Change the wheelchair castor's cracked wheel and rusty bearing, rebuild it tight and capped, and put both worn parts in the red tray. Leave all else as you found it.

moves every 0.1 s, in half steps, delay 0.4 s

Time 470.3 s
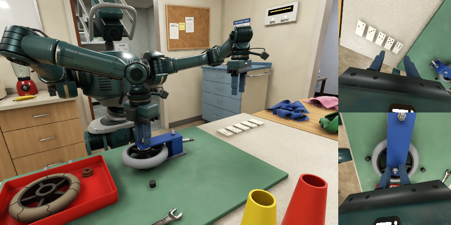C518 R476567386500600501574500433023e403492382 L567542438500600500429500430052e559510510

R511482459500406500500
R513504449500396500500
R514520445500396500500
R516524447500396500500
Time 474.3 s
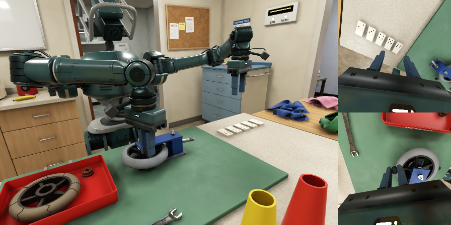C518 R481562369500600500412501548016e406505379 L567543438500600500429500430052e559510510

R489506544501416501500
R494512525501448501500
hold
hold
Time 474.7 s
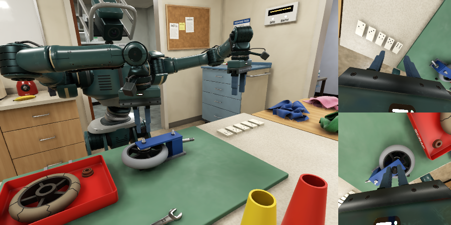C518 R477554383500600500404500472016e401502378 L567543438500600500429500430052e559510510

R500500500
R500504500
R500524500
R499542501
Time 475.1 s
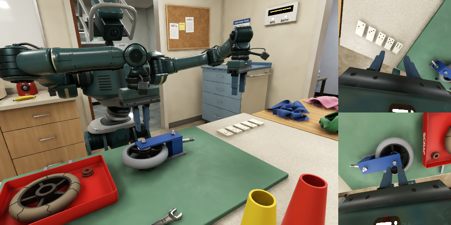C518 R476555386500600500413500451016e401503378 L567543438500600500429500430052e559510510

R499540501
R500526500500500497500
R500516500
R500514500500500500500
hold
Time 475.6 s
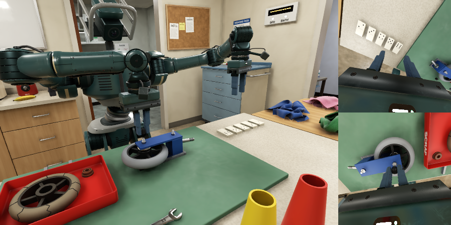C518 R476561386499600500413500451016e401506377 L567543438500600500429500430052e559510510

hold
hold
R500508500
R501514501
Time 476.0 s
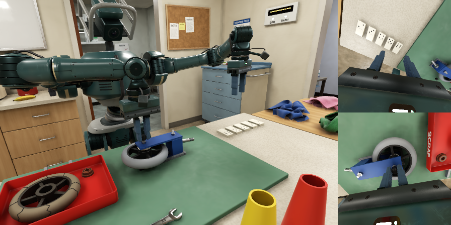C518 R476564386500600500413500451016e401507377 L567543437500600500429500430052e559510510

R499518501
R499522501
R499524501
R499526501
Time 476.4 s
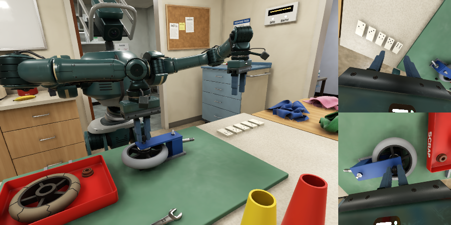C518 R476564386501600500413500451016e401508377 L567542438501600500429500430052e559510510

hold
hold
hold
R499514501
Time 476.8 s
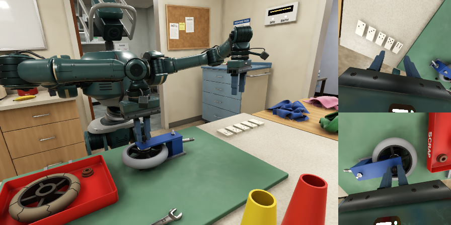C518 R476564386501600499413501451016e401508377 L566542438501600500429500430052e559510510

R499504501
R499500501
R500496500
R500494500
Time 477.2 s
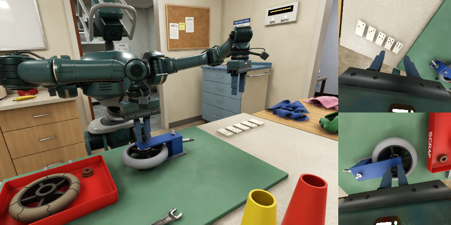C518 R476565386501600499413501451016e401508377 L567543438501600500429500430052e559510510

hold
hold
hold
R500488500
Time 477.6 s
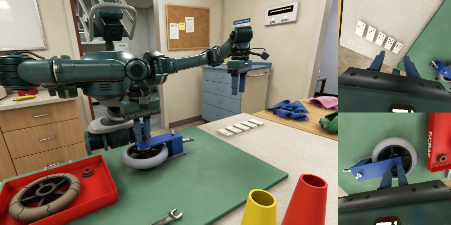C518 R476564386500600500413500451016e401508377 L567543438500600500429500430052e559510510

R500480500
R500492500
R501512501
R500520500
R500514500500500500510
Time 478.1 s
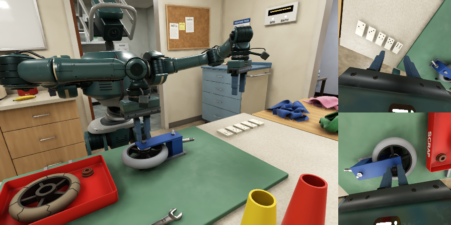C518 R476562386500600500413500451016e401506377 L567542437500600500429500430052e559510510

R500510500500500500508
R500502500
hold
R500496500
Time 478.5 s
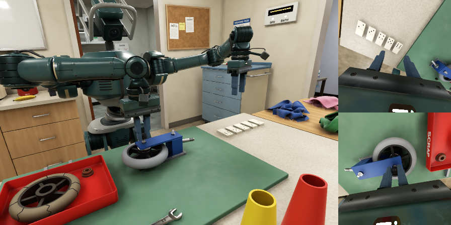C518 R476564386500600500413500451016e401508377 L567543438500600500429500430052e559510510

R500480500
R500466500
R500472500
hold
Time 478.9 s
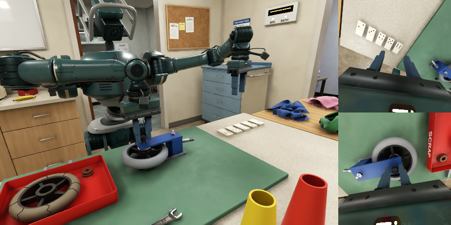C518 R476564386500600500413500451024e401508377 L567543438500600500429500430052e559510510

hold
R500500500500500500476
hold
hold
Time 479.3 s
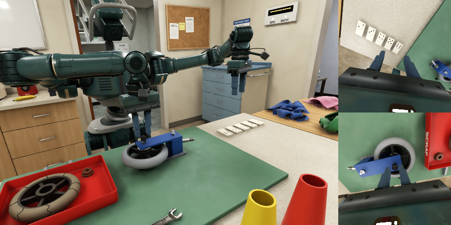C518 R476559386500600500413500451024e401506377 L567543438500600500429500430052e559510510

hold
hold
hold
R500502500
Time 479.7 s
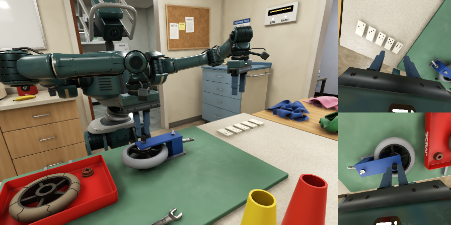C518 R476559386500600500413500451007e401506377 L567543438500600500429500430052e559510510

R500508500
R500514500e500500500
R500518500
R500522500
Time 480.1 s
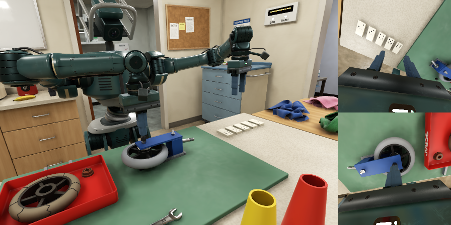C518 R476559386500600500413500451000e401506377 L567543438500600500429500430052e559510510

R500528500
R500534500
hold
hold
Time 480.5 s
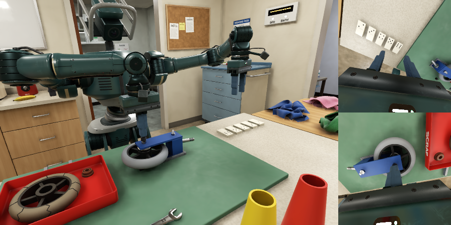C518 R476560386501600499413501451000e401505377 L566542438501600500429500430052e559510510

R499520499
R499506499
R500500500
R500494500500500500526
R500494500500500500500
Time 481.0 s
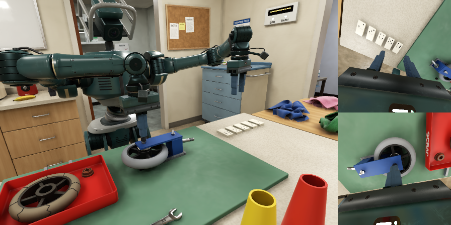C518 R476561386501600499413501451000e401506377 L566542438501600500429500430052e559510510

R500496500
hold
hold
hold
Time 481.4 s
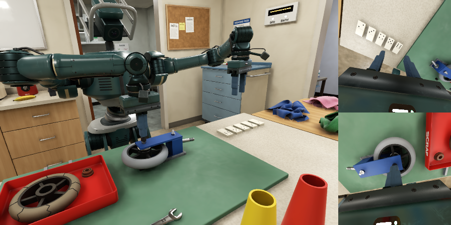C518 R476560386500600500413500451006e401505377 L567543438500600500429500430052e559510510

R500502500
R500514500
R500526500
R500524500
R500514500
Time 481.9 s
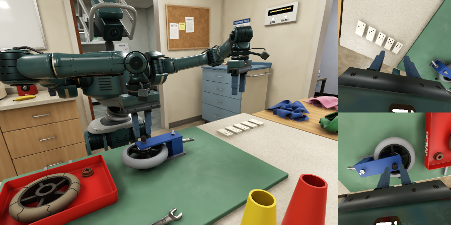C518 R476560386500600500413500451026e401505377 L567542438500600500429500430052e559510510

hold
hold
R500500500500500500474
hold
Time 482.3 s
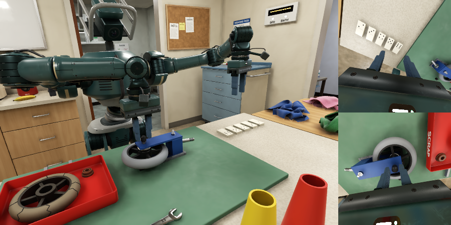C518 R476564386500600500413500451026e401507377 L567543437500600500429500430052e559510510

hold
hold
hold
hold
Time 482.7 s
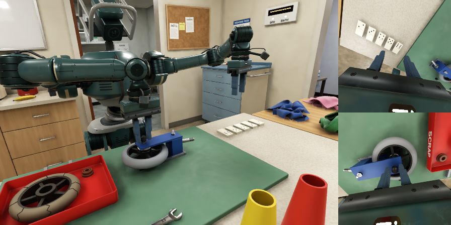C518 R476564386500600500413500451016e401507377 L567543438500600500429500430052e559510510

R500498500
R500494500
hold
hold
R500494500500500500511
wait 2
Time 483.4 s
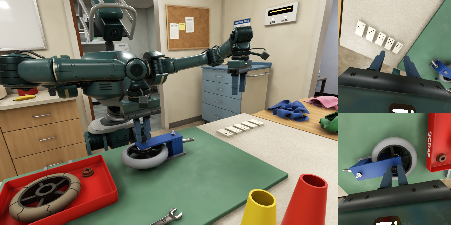C518 R476564386500600500413500451015e401507377 L567543437500600500429500430052e559510510

R500502500
R500498500
R498476504
R491458514500500500505
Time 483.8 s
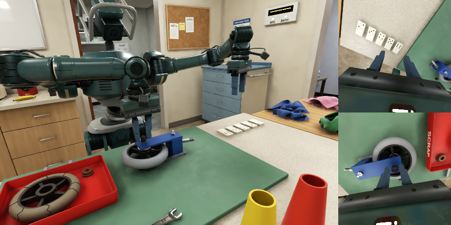C518 R476563386500600500413500451026e401507377 L567543438500600500429500430052e559510510

R475480543
R457520571
R451552582500500500500e475510494
R457562576e483514494
R468562557
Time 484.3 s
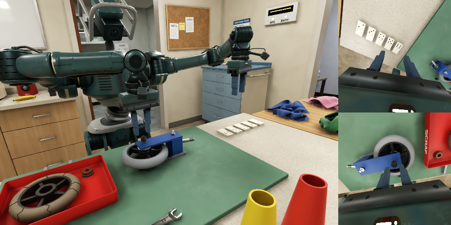C518 R474558390500600500413500451031e399504377 L567543438500600500429500430052e559510510

R481556535
R491536514
R498512504
hold
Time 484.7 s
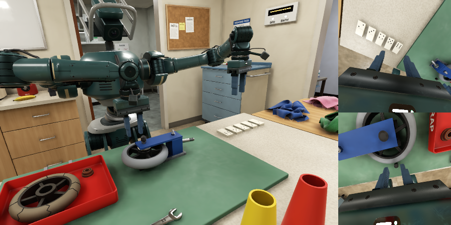C518 R464570405500600500413500451031e395507376 L567542438500600500429500430052e559510510

hold
R499520501
R499538501
R499544501
R500536500
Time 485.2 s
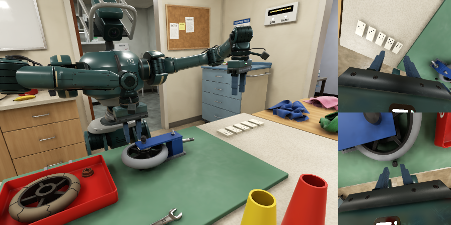C518 R463575407500600500413500451031e395510375 L567543438500600500429500430052e559510510

R500524500
R500514500
hold
hold
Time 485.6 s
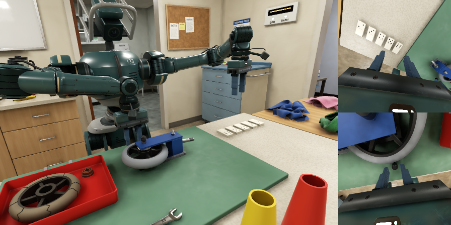C518 R463582407500600500413500451031e396514375 L567543438500600500429500430052e559510510

R500500500500500500468
hold
hold
hold
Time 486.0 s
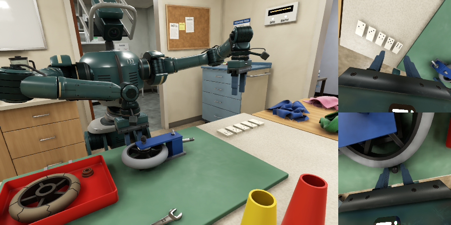C518 R463585407500600500413500451031e396515375 L567543438500600500429500430052e559510510

hold
hold
hold
hold
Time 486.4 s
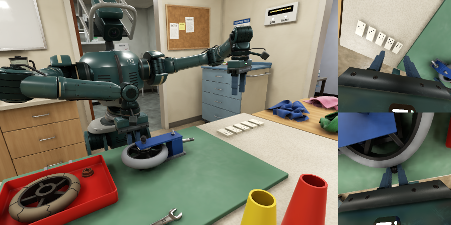C518 R463584407500600500413500451016e396515375 L567543438500600500429500430052e559510510

R500474500
R503448497
R517426495
R536418491
R557420485
R574430483e555464520
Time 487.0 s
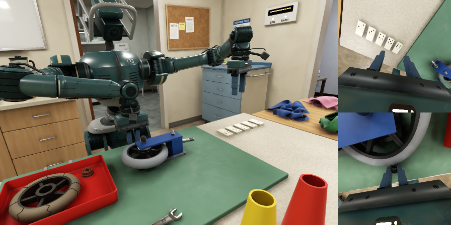C518 R463579407500600500413500451016e396512375 L567543438500600500429500430052e559510510

R584442481e561470525
R590448479
R588456477
R587464479
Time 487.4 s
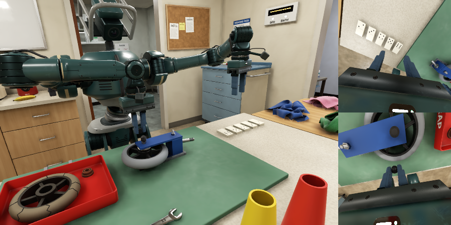C518 R474563405500600500413500451016e403505378 L567543438501600500429500430052e559510510

R570490484
R547514489
R523518492
R507506496
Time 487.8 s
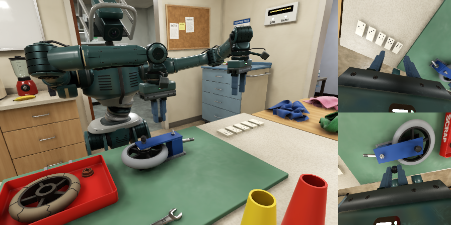C518 R493553401500600501413500451016e419501385 L567543438501600500429500430052e559510510

hold
hold
R500524500
R500546503
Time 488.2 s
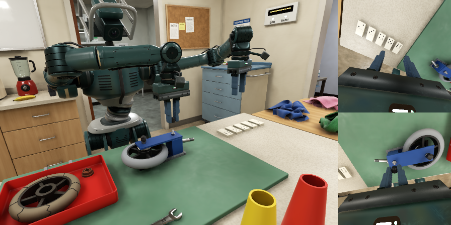C518 R500555399500600500413500451016e425503388 L567543438501600500429500430052e559510510

R500546503
R499528501
R500516500
R500510500
R500506500
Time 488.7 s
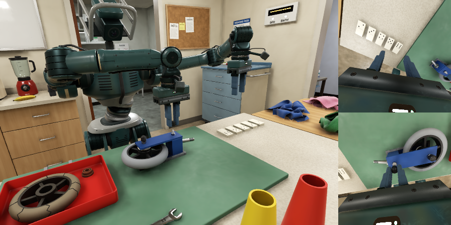C518 R500561399500600500413500451016e425506388 L567543438500600500429500430052e559510510

hold
hold
R500508500
R500514500
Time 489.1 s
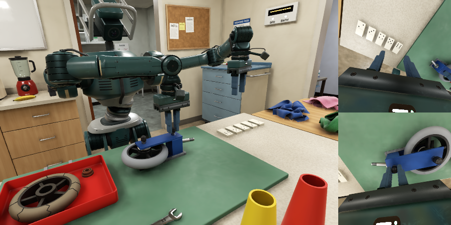C518 R499564399500600500413500451016e425508387 L567543438500600500429500430052e559510510

R500520500
R500524500
R500526500
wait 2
R500524500
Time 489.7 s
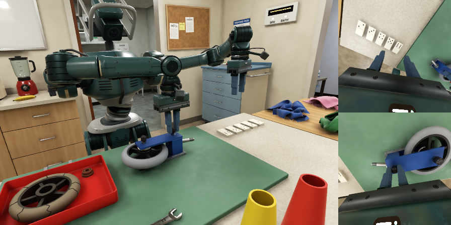C518 R499564399501600500413501451016e425508387 L566542438501600500429500430052e559510510

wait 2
R500514500
R500504500
R500498500
R500494500
hold
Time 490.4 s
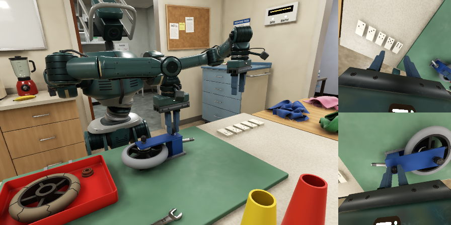C518 R499565399501600500413500451016e425508387 L567543438501600500429500430052e559510510

hold
R500494500500500500511
hold
hold
hold
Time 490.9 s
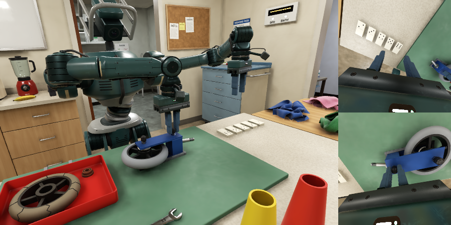C518 R499565399500600500413500451016e425508387 L567543437500600500429500430052e559510510

R500488500
R499466501
R487444504
R464432506
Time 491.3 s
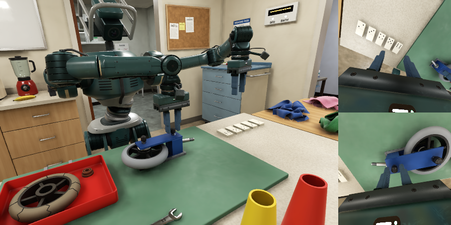C518 R499564399500600500413500451027e425508387 L567542438500600500429500430052e559510510

R443428510
R429432512
R425438513e434460482
R422440513
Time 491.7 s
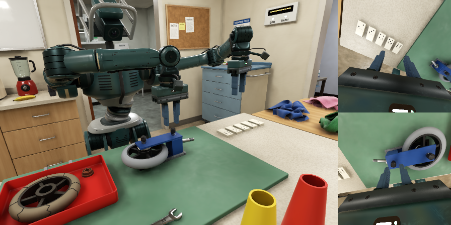C518 R496553400500600500413500451027e421502387 L567543438500600500429500430052e559510510

R422442513
R422444513
R432460512
R446488510
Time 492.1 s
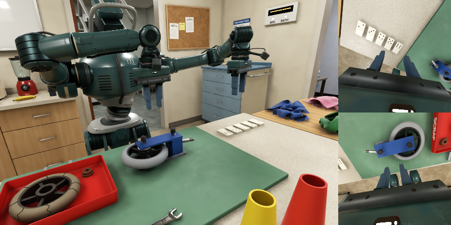C518 R481539403501600500413501451027e408494383 L567543438500600500429500430052e559510510

R466506507
hold
R499502501
R500502500
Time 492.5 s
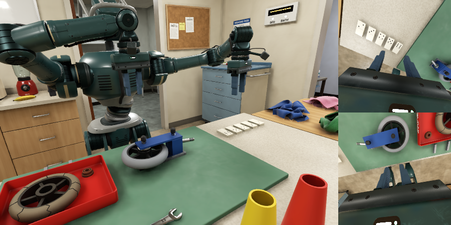C518 R466532405501600500413500451027e396491381 L567542438500600500429500430052e559510510

hold
hold
hold
hold
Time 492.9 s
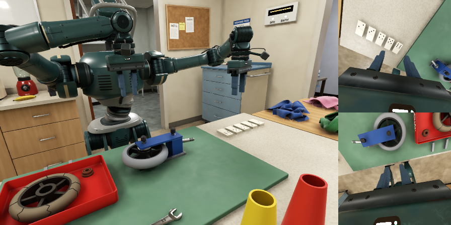C518 R464532406500600500413500451027e394491380 L567543438500600500429500430052e559510510

hold
hold
hold
hold
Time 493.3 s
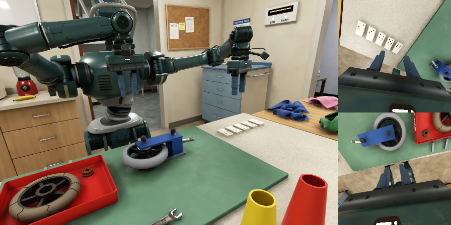C518 R464533406500600500413500451027e394491380 L567543438500600500429500430052e559510510

hold
hold
hold
hold
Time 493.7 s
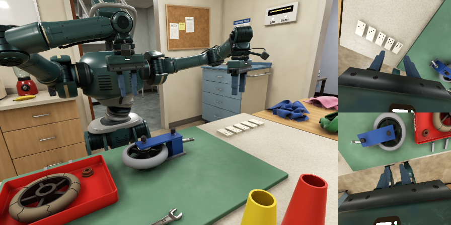C518 R464533406500600500413500451027e394491380 L567543438500600500429500430052e559510510

done
